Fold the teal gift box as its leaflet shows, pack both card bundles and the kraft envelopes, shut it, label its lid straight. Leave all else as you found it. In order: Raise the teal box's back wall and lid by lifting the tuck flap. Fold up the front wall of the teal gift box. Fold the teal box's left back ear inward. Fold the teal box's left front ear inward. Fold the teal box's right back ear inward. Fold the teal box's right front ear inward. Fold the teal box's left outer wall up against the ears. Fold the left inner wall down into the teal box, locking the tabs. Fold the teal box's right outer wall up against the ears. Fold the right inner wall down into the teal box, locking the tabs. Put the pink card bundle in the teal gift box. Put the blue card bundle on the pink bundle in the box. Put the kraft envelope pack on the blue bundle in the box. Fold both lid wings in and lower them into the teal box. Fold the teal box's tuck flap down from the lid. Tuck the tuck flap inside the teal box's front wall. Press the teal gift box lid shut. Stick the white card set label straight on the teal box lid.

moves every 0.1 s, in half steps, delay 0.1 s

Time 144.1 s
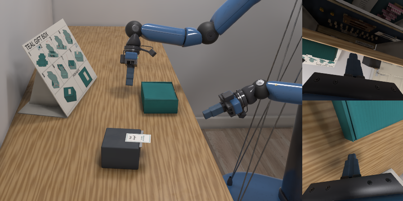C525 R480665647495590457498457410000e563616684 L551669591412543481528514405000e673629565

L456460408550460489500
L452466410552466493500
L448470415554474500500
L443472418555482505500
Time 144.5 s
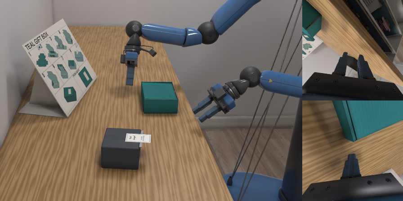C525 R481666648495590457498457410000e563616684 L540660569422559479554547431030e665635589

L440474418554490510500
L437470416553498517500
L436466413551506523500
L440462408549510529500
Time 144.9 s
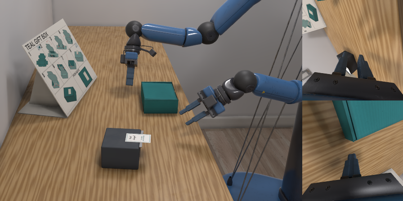C525 R481666648495590457498457410000e563616684 L526654550416554501548576456030e642639590

L447456406546512535500
L455452405546514539500
L467450404543514542500
L475452406541510545500
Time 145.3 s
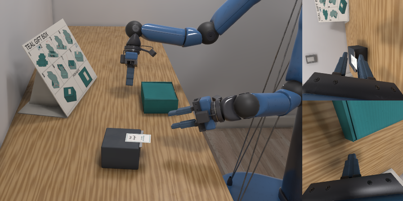C525 R480666648495590457498457410000e563616684 L516644529406524524520596483030e625638574

L486462425531506538500
L493476448521502525500
L497488475511500512500
L499494494
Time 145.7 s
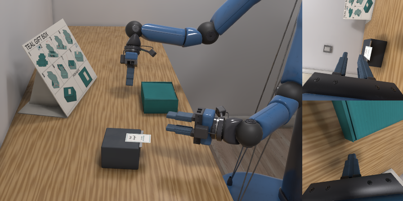C525 R481666647495590457498457410000e563616684 L514638516404500529500600500030e618635563

hold
hold
hold
hold
L490540502
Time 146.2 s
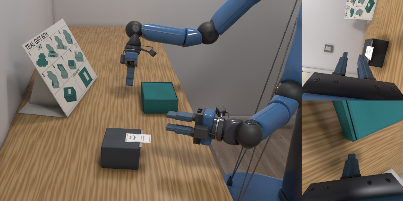C525 R481666648495590457498457410000e563616684 L514638517404500529500600500030e618635563

L481578505
L467582509
L457564509500500500500
L460538511
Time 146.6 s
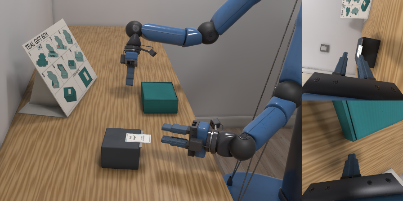C525 R481666648495590457498457410000e563616684 L508652518404500529500600500030e613632560

L467514509500500500494
L471502510
L475500508
L483498505
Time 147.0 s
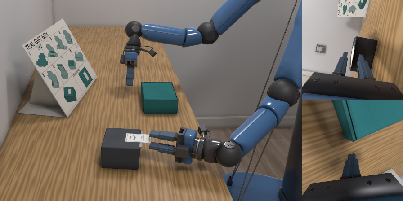C525 R481666648495590457498457410000e563616684 L501656520404499529499600500030e609631558

hold
L500500500
L502500501500500500476
hold
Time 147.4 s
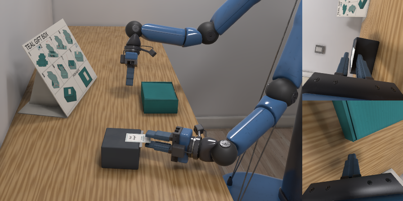C525 R481666648495590457498457410000e563616684 L499656521404500529500600500017e608630558

hold
hold
hold
hold
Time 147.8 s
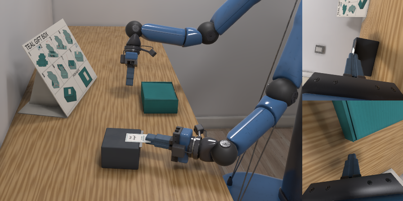C525 R481666648495590457498457410000e563616684 L499656521404500529500600500000e608630558

R512464476510498500500 L532470498500498497500
R525430453519494502500 L561440500499496494500
R543418443523490503500 L555442534500492487500
R558424444526486503500 L527458575500488477500
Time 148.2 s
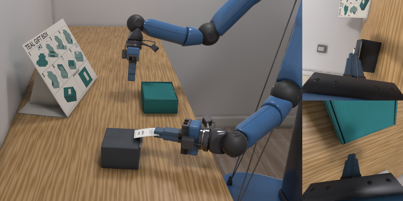C525 R485654639495594468503468405000e564616678 L508647523404505526505600500000e618636567

R565436442523486500500 L510472603502486476500
R564448439515490497500 L505480612502486478500
R553480453 L508488614502484481500
R537514476501498496500 L512492612504484483500
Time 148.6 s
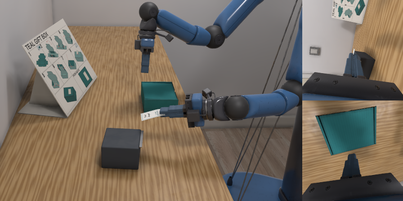C525 R498644627497598479510479403000e568617669 L510643547404522515523597502000e632639583

R521524493501500496500 L517498613501486486500
L518502615502488488500
L520506613502490491500
R500500500 L518510612499492494500
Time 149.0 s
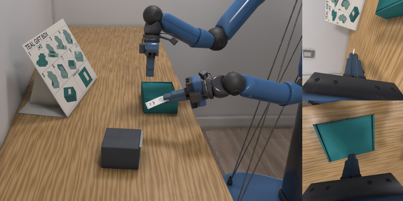C525 R501647627499598479509480403000e570618669 L514643572405531506532595506000e646639589

L517512613497496500500
L515510615496500505500
L514508617497504507500
L513506618497508513500
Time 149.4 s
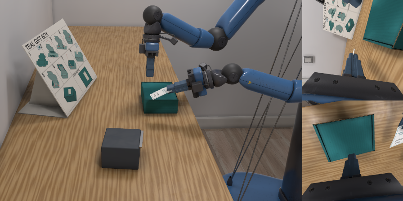C525 R501647626499598479509480403000e570618669 L518645597404529504529596504000e652638584

L513504618497512516500
L513502621500514516500
L506510607501514511500
L492522586502514504500
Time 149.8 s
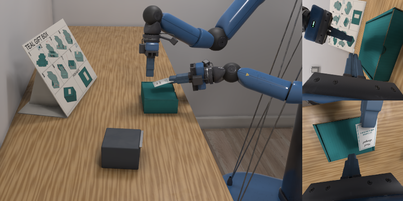C525 R501647626499598479509480403000e570618669 L520646623403518513519598501000e649638579

L483528553503508497500
L481526523503504493500
L487516507502502494500
hold
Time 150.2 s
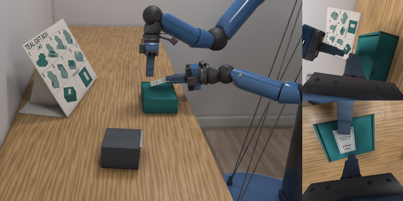C525 R501647627499598479509480403000e570618669 L517651630404521517522598502000e644639582

hold
hold
L500500500
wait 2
R503498500
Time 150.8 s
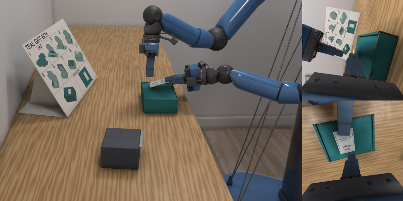C525 R501647626499598479509480403000e570618669 L517651630404521517522598502000e643639582

hold
hold
hold
R504520501 L500514503500502500500
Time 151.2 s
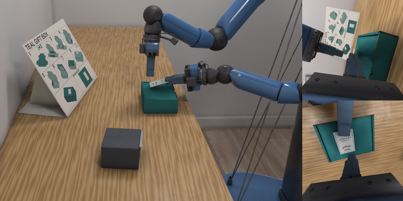C525 R501646626499598479509480403000e570618669 L517651630404521517522598502000e643639582

R509538502 L498528506500504500500
R510546503 L497528503
R510544503500502500500 L500518500
R509540502 L502508501
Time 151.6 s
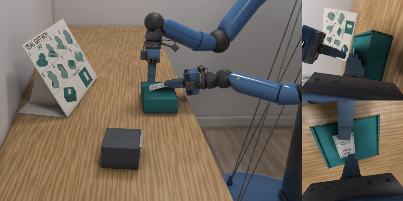C525 R503656627499598479509480402000e574622671 L516656631404521519522598502000e643639582

R506532499
R503518500 L500500500
hold
hold
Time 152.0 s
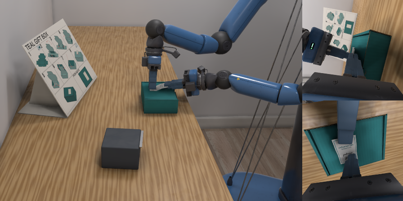C525 R504660627499598479508480402000e575623671 L516657631404521519522598502000e643639582

hold
hold
L501500498
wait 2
L500498497500500500513
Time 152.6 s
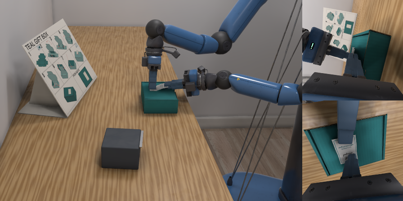C525 R504660627499598479508480402000e575623671 L517657631404521519522598502000e643639582

hold
hold
hold
L504502498
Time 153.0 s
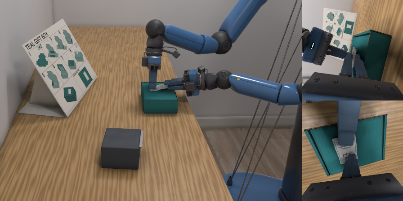C525 R504660627499598479508479402000e575623671 L516656631404521519522598502013e643639582

L517500495
L531496494
L543488491
R500500500 L548480488
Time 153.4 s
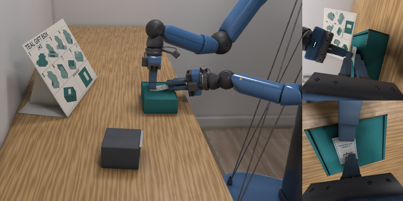C525 R504660627499598479508480402000e575623671 L521656630404521519522598502013e648638579

R503492500 L546474475
R509484502 L537470460
R526488503 L523462455
R539498503 L513456452
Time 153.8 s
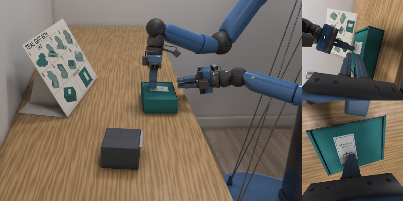C525 R506658627499598479508480402000e577624672 L530650623404522519522597502013e658636575

R532510502 L508456452
R512516502 L504464457
R500502500 L501480473
R502488501
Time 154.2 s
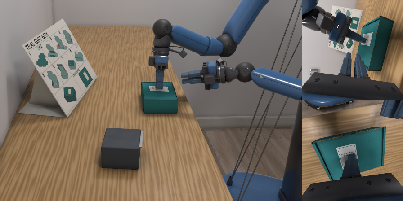C525 R511660628499598479509480402000e580626673 L532642614404521519522598502013e663635576

R522488502
R543498504
R533510503
R513516500
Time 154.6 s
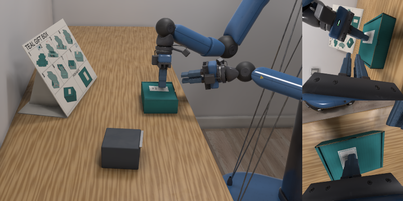C525 R516659628499598479508480402000e585629674 L531641613404521519522598502013e663635577

R501512498
hold
hold
hold
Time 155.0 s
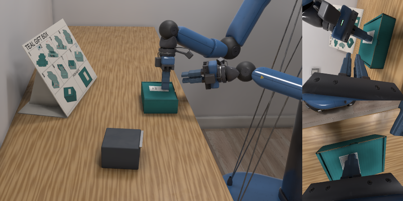C525 R517660628499598479508480402000e585629674 L532641613404521519522598502013e664635577

R481458508496500505540 L500500500500500500540
R459414519494502511540 L500500500500500500540
R438404532492504517540 L500500500500500500540
R431422542489504520540 L500500500500500500540
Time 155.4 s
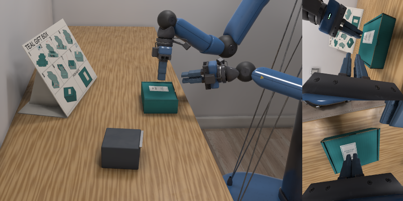C525 R509646632491597476509476403020e579626674 L531641613404521519522598502013e664635577

R443442536491504518540 L500498500500500500540
R461462523493502515540 L500498500500500500540
R481482511497502507531 L500500500500500500540
R493494502 L500500500500500500540
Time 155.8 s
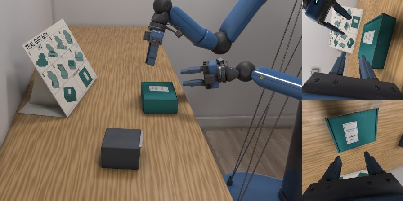C525 R500637638481594471509472404078e575624677 L531641613404521519522598502053e664635577

L500500500500500500527
R500500500
hold
hold
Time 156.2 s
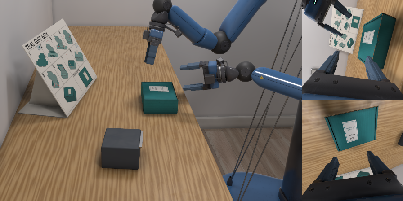C525 R500637638481594471509472404080e575624677 L531641613404521519522598502080e663635577

hold
hold
hold
hold
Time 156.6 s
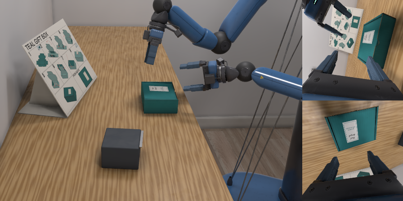C525 R500637638481594471509472404080e575624677 L531641613404521519522598502080e663635577

hold
hold
hold
hold
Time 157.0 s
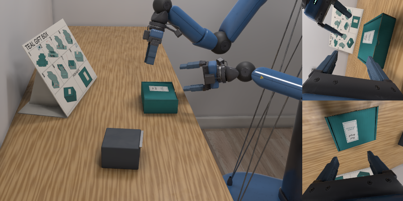C525 R500637638481594471509472404080e575624677 L531641613404521519522598502080e663635577

done
